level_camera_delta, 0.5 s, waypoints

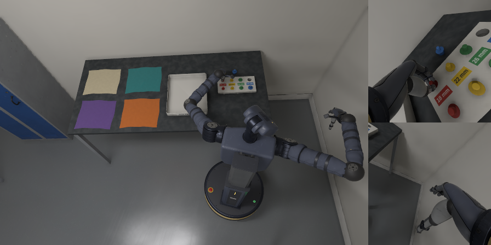R 798 1508 757, 0 100 0, 27 0 96, 96, tips 15 -12 123, 21 106 124, 4 106 125, -13 107 122, -28 104 102. L 155 1684 1257, 0 100 2, -29 1 -96, 5, tips 15 -35 125, 23 -56 125, 5 -53 125, -10 -42 56, -22 -42 51. Base. Camera 1734, -8 88 46, 100 9 0

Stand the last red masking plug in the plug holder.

R500500500 L500501500500500500516t500510500i501490500m500487500r500501502l500501501 B500500500
